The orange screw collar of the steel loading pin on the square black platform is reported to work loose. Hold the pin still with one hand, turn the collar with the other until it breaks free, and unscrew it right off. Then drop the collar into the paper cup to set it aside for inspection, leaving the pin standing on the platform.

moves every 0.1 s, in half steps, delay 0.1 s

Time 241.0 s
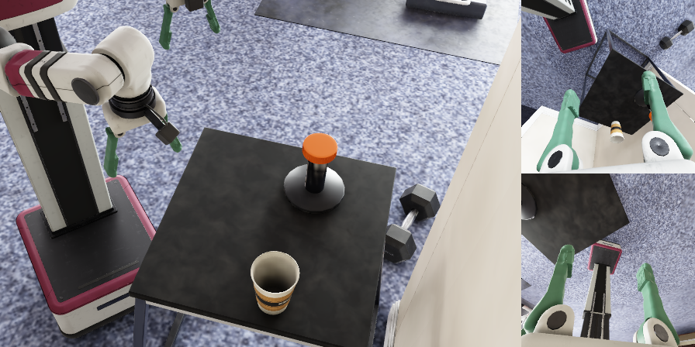C550 R456695417500600500414500449100e399652433 L467701508500600500586500551100e493646561

hold
R500504500 L500504500
R500514500e500514500 L500514500e500514500
R500526500e500528500 L500526500e500522500
R500536500e500538500 L500536500e500534500
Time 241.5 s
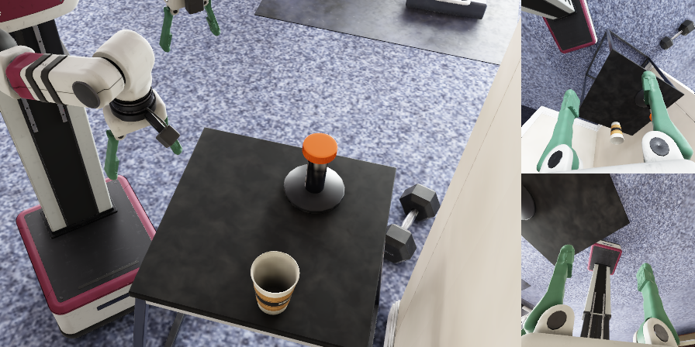C550 R456697417500600500414500449100e399654434 L467703508500600500586500551100e493648561

R500546500e500546500 L500546500e503558499
R500550500e500548500 L498550499e503570497
R500546500e500546500 L500546500e503560497
R500538500e500540500 L500538500e501542498
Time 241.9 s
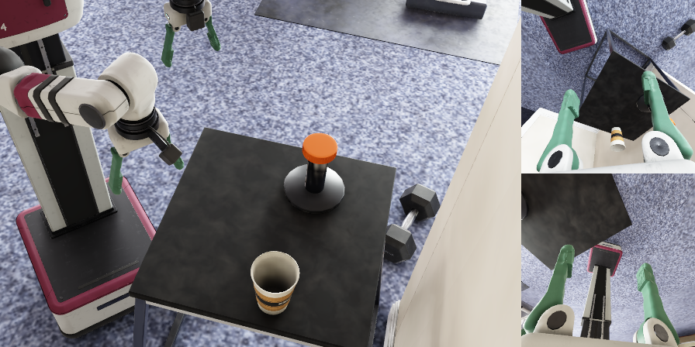C550 R456707417500600500414500449100e399663434 L467713508500600500586500551100e493660560

R498536499e500538500 L500536500e500534500
R498538499e500538500 L498538499e500538500
R500538500e500540500 L498538499e500538500
R500540500e500542500 L500542500e500540500
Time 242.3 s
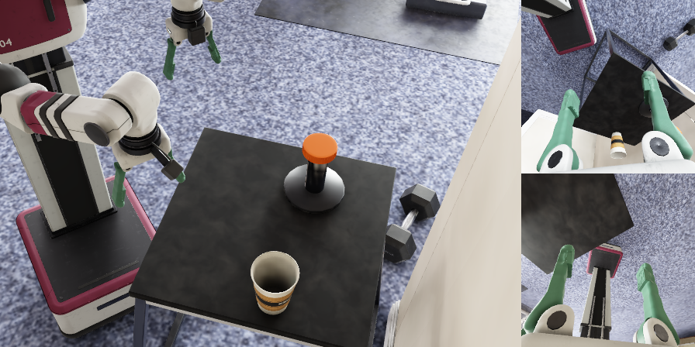C550 R456716417500600500414500449100e399672434 L467722508500600500586500551100e493669560

R500542500e500544500 L500542500e500542500
R500544500e500544500 L500542500e500544500
R500542500e500542500 L500540500e500542500
R498540499e500540500 L500540500e500540500
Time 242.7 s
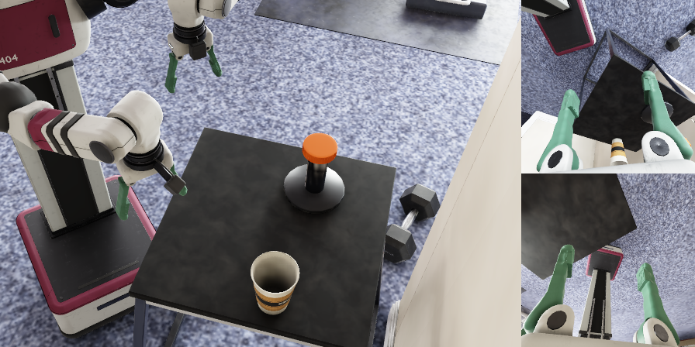C550 R456726417500600500414500449100e399682434 L467732508500600500586500551100e493678560

R500534500e500536500 L498534499e499526502
R500522500e500526500 L498522499e497504503
L499510502e497496501
Le500496500
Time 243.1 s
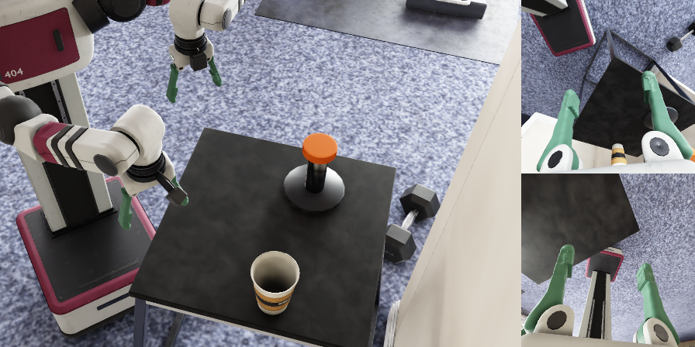C550 R456732417500600500414500449100e399690434 L467738508500600500586500551100e493684561

hold
hold
R500502500
L501500498500498500490
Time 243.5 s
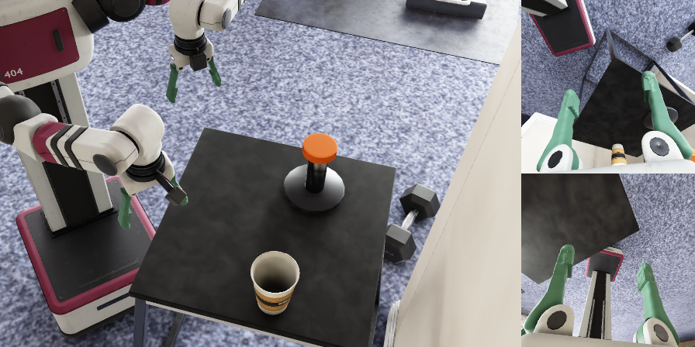C550 R456732417500600500414500449100e399690433 L467738508500600500586500551100e493683561

L507502490498488506500
L517504481497474512500
L528508475497460518500
L537514468494448524500
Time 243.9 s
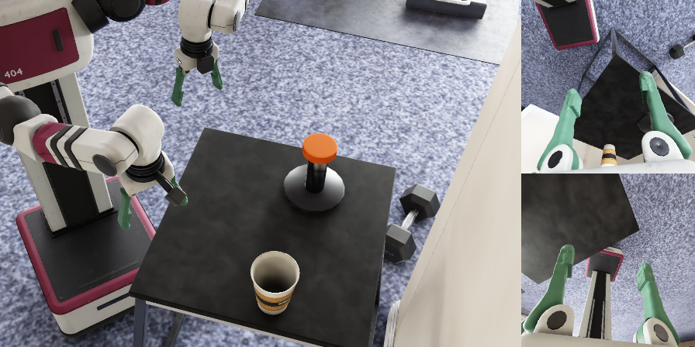C550 R456732417500600500414500449100e399690433 L470739505494600499578506563090e493683561

L543518466493442527500
L546520467491436531500
L550522469490432533500
L551524472490430535500
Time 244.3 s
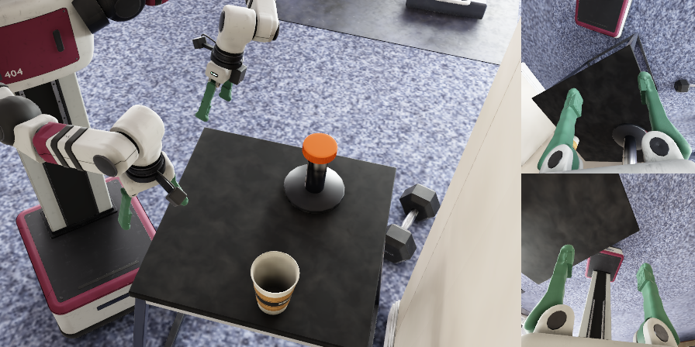C550 R456732417500600500414500449100e399690433 L480743498474596486538523590090e491685564

L554524475488430538500
L558524477485430539500
L560522477484430539500
L562518481481430540500
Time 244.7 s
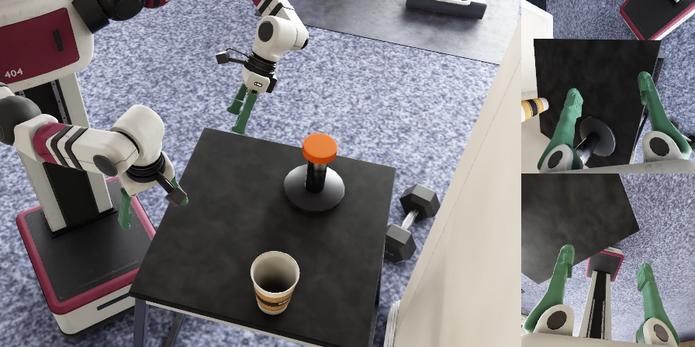C550 R456732417500600500414500449100e399690433 L492748492461583459478534591090e489696568

L565512484477432538500
L567508485475434537500
L572504485473436538500
L576502484471438538500
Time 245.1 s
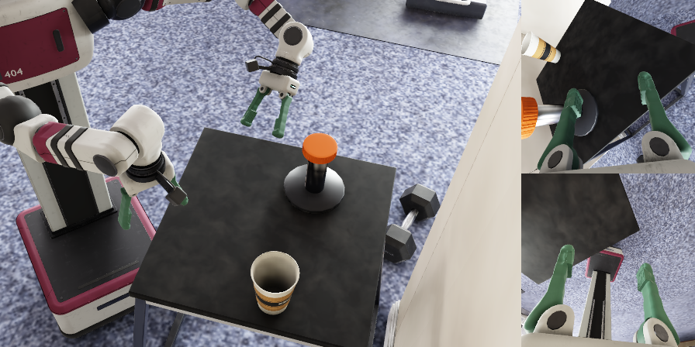C550 R456732417500600500414500449100e399690433 L507750489468562428427532560090e485707572

L580498486467442536500
L582492487465444535500
L577490487467448532500
L566488487469456528500
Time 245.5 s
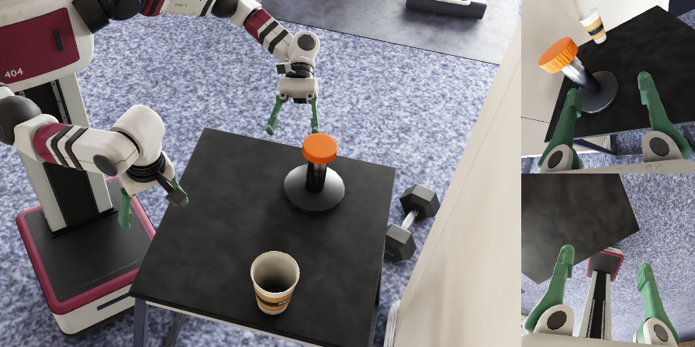C550 R456732417500600500414500449100e399690433 L525750487491535407402516515090e481719571

L551488487475468522500
L535488489481478514500
L521492492488486508500
L511496494494494504500
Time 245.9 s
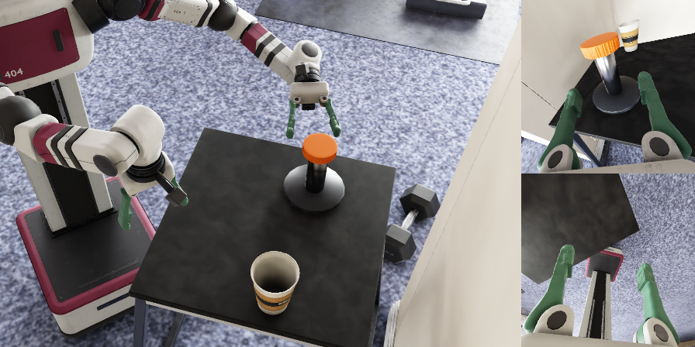C550 R456732417500600500414500449100e399690433 L536748485508519402400502492090e479727567

L503498497497498501500
hold
hold
hold
L497514486500500500497
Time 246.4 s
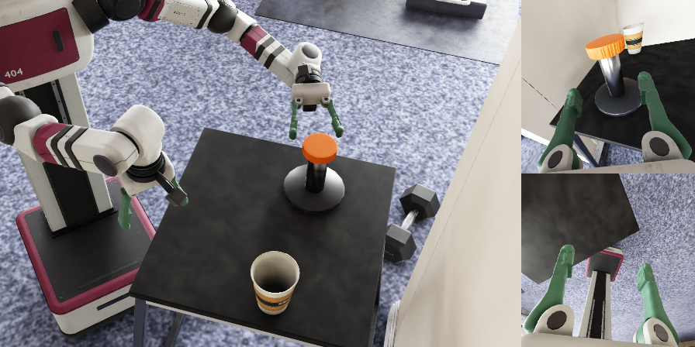C550 R456732417500600500414500449100e399690433 L537748484510518402400500490090e479728566

L496528472500500500472
L497534460
L499536452
L500534448
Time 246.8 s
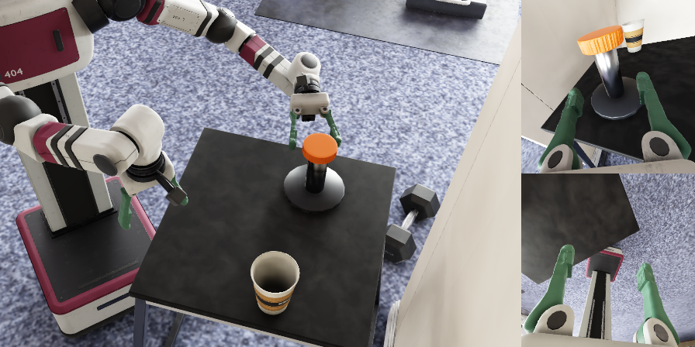C550 R456732417500600500414500449100e399690433 L536753479510517402400500490082e478733560

L501528446
L502520449
L502514455
L501510466
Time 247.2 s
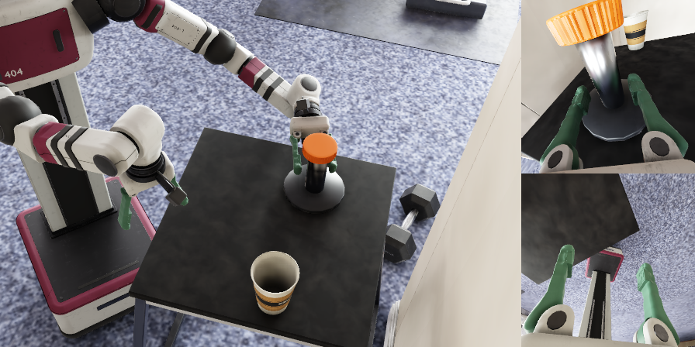C550 R456732417500600500414500449100e399690433 L537759467510517402400500490062e479739548

L501506477
hold
hold
hold
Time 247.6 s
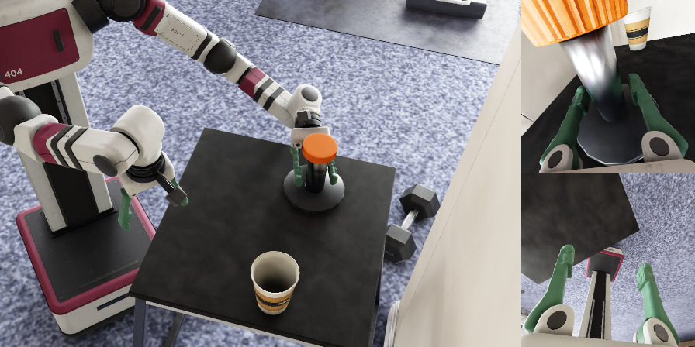C550 R456732417500600500414500449100e399690433 L537761461510517402400500490062e479740542

L500498500500500500460
L500498500500500500460
L500500500500500500460
hold
hold
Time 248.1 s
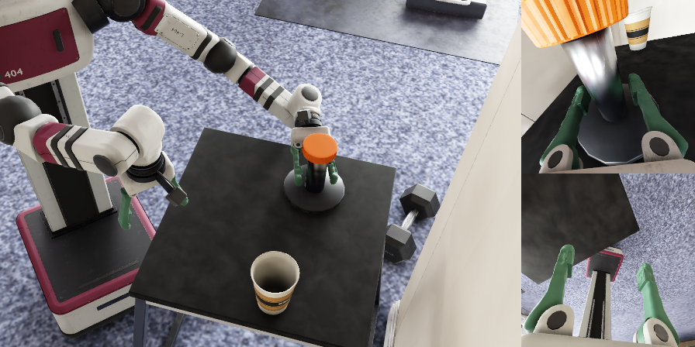C550 R456732417500600500414500449100e399690433 L537761462510518402400500490062e479740543

L500498500500500500460
L500498500500500500460
L500500500500500500460
hold
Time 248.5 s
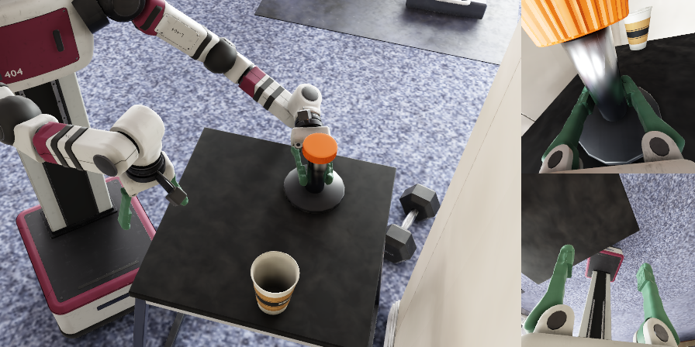C550 R456732417500600500414500449100e399690433 L537761462510518402400500490039e479740543

hold
hold
hold
R502498501501530498495 L500494500
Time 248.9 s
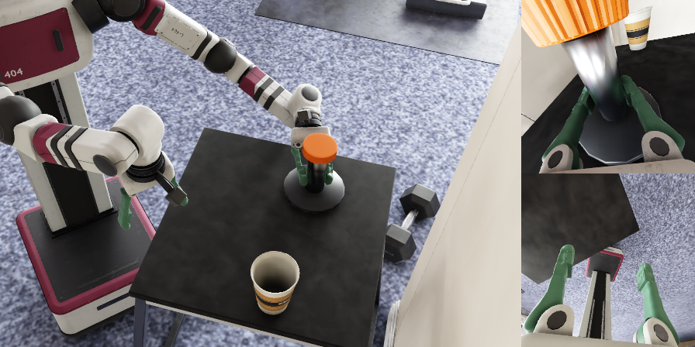C550 R456732417500600500414500449100e399690433 L537761462510518402400500490039e479740543

R506496502502560496500 L498484499
R507494503502580496500 L488470493500502500500
R505492504502592496500 L474458485498506499500
R503490503504596495500 L460460481499510497500
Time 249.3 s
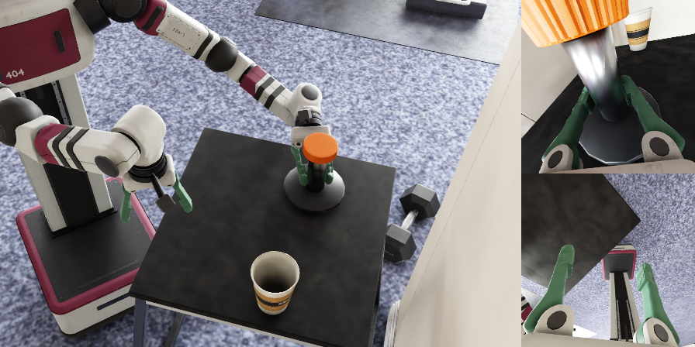C550 R458732417502600501401502486098e399690433 L537759461509518402400500490039e479739544

R501490503505598493500 L451464477499514497500
R501490503506598496500 L447472476499516497500
R504490502508598497500 L448482474501516498500
R504488502508600497500 L448486474501516498500
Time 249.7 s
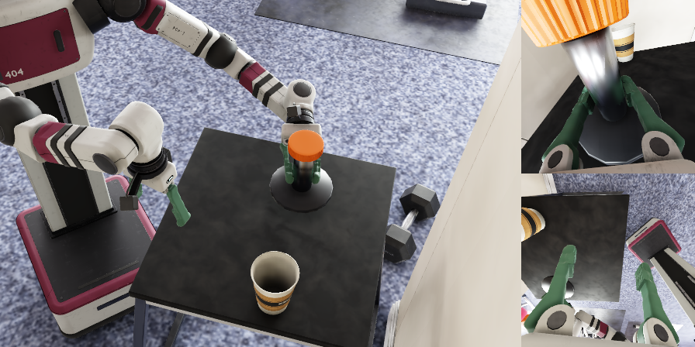C550 R459730418506600502418504558095e399689433 L527753456500518402400501500039e479739546

R504486502508600497500 L446486473501516498500
R501486503508598497500 L446486475502518496500
R501486503510598498500 L446486475502518496500
R502488501512600498500 L448488474502516496500
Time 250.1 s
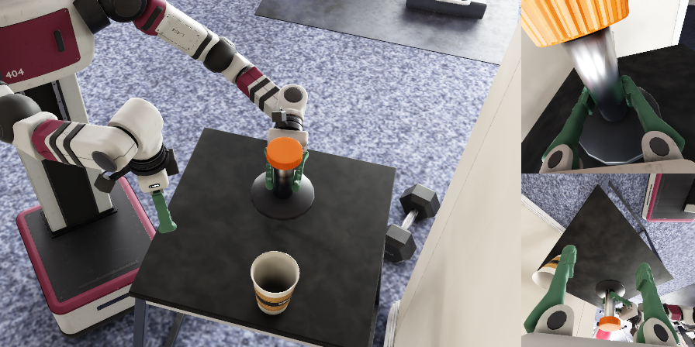C550 R461728418509600502482500598095e399688433 L516752449488520403401503512039e478740544

R502486501512600498500 L448490474502516496500
R501486503512600498500 L447492476502516496500
R500486504513600499500 L447492476502516496500
R500486504513600499500 L447490476502516496500
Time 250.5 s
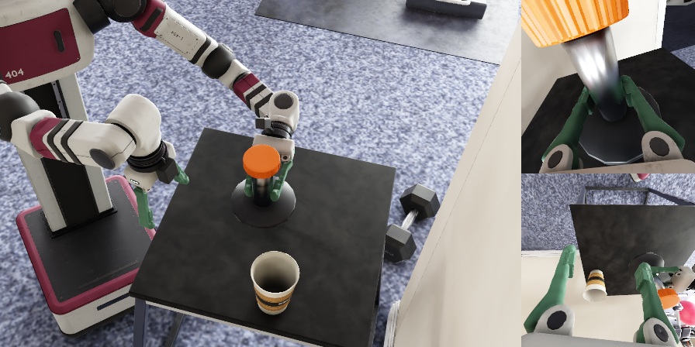C550 R462725418512599503556491583095e399687433 L505751443477522405403504525039e477742540

R498484504515600500500 L448492474503516497500
R498486504517600501500 L447494476503516497500
R500488504517598501500 L447492476503516497500
R500488506516598503500 L449492476504516495500
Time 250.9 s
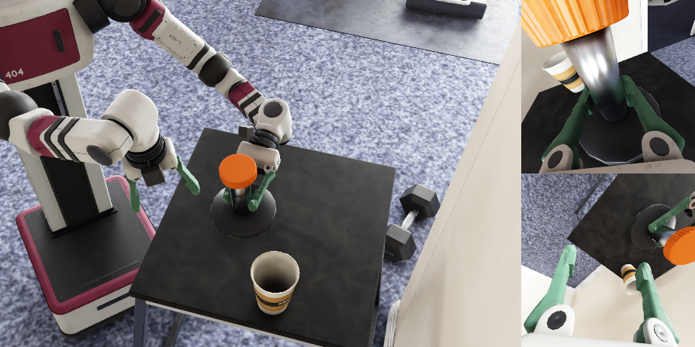C550 R462722419515599504597485519095e399685432 L493751437466525409407506537039e476744534

R499488508518600503500 L449492476504516495500
R499488508518600503500 L447494476503516497500
R497488507518598503500 L449492476503516497500
R497490507520598504500 L449492476504516495500
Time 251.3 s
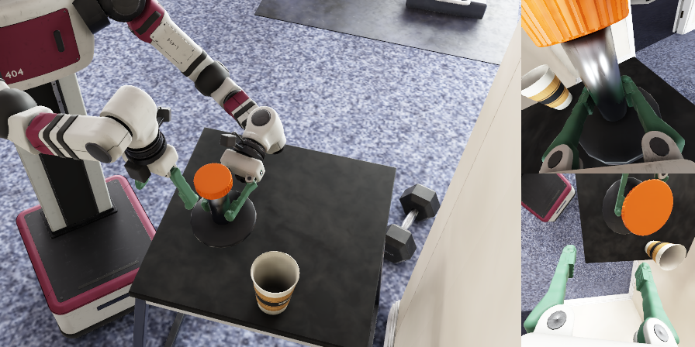C550 R463720420516598506582490444095e399684433 L482751431456529415413507548039e474745527

R499492508522596505500 L449494476504516495500
R498492510519588506500 L455494479503516497500
R498492510517576507500 L461494484503514497500
R499494508513556505500 L471494488503510497500
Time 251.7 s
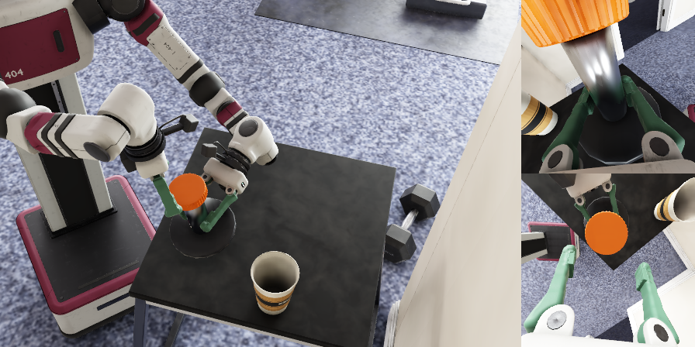C550 R463719421518598509524504403095e398684432 L471751425446534423420507559039e472746518

R497496507509538504500 L481492494503506499500
R498498506506524500500 L488492497
R498498504503512499500 L494494500
R497498503500504500500
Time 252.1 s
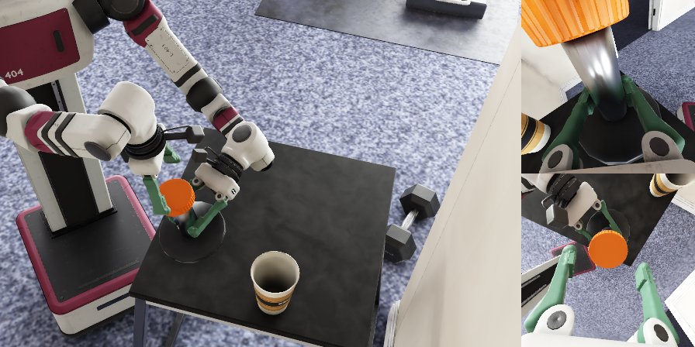C550 R463718422518598511491512401095e399683432 L467751423443536426423507563039e471746514

hold
hold
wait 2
R497496503 L497492503
R494496504 L496490505
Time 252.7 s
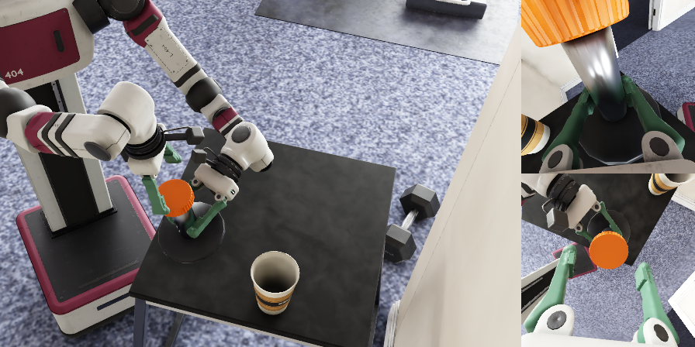C550 R463718422518598510489513401095e398684432 L467751422443536426423507563039e471746514

R494496504
hold
hold
R498510504500500500493
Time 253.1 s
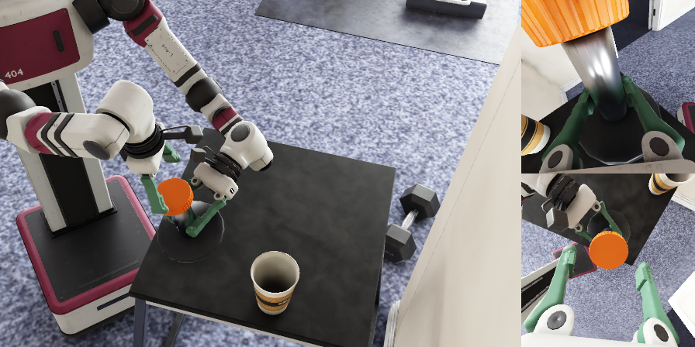C550 R463718422518598510489512401095e398685432 L466751423443536426423507563039e471746514

R500524504
R502534505
R502536505500500500500
R502534505
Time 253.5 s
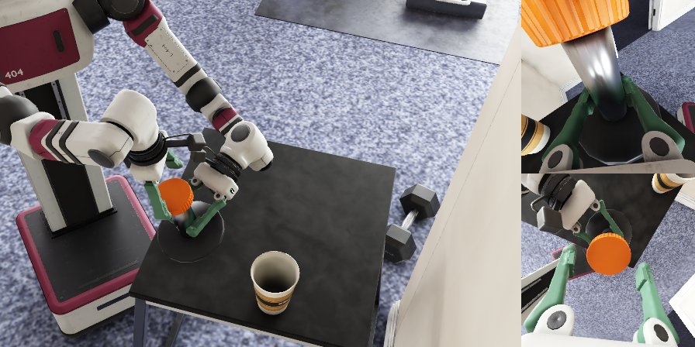C550 R464724423518598511489513401094e399688433 L466751423443536426423507563039e471746514

R502528505
R502520505
R500512504
R498506504
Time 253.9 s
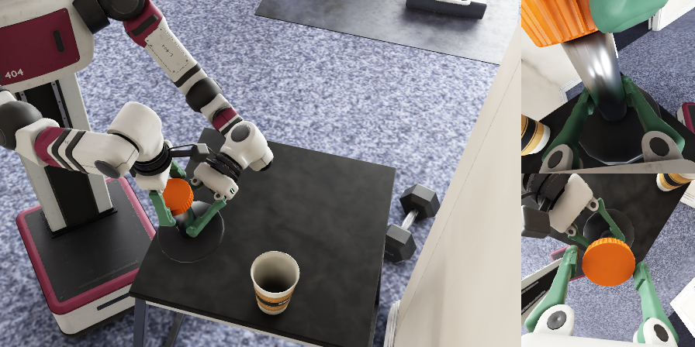C550 R465730423517598511489513401088e399692433 L466751423443536426423507563039e471746514

hold
hold
R497496501500500500460
R497498501500500500460
